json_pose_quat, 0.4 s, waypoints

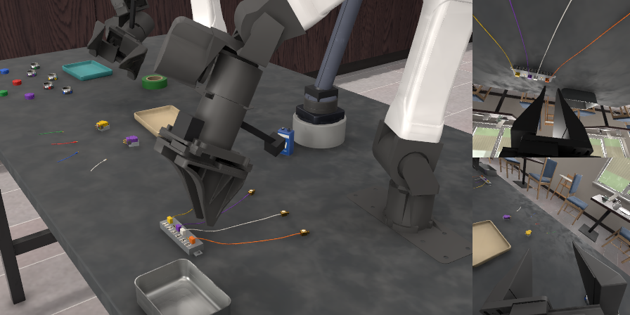R 300 -369 119, 73 60 -33, 67 -55 50, 75. L 338 222 51, 49 10 -86, -18 98 2, 20. Camera 575 760 417, -42 -80 -44, -88 47 -1
{"right": {"position": [0.300, -0.369, 0.119], "rotation": [0.036, -0.664, -0.475, -0.577], "gripper": 0.075}, "left": {"position": [0.338, 0.222, 0.051], "rotation": [0.260, -0.083, 0.962, 0.031], "gripper": 0.020}}

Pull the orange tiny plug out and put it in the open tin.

{"left": {"position": [0.357, 0.212, 0.026], "rotation": [0.263, -0.053, 0.963, 0.032]}}
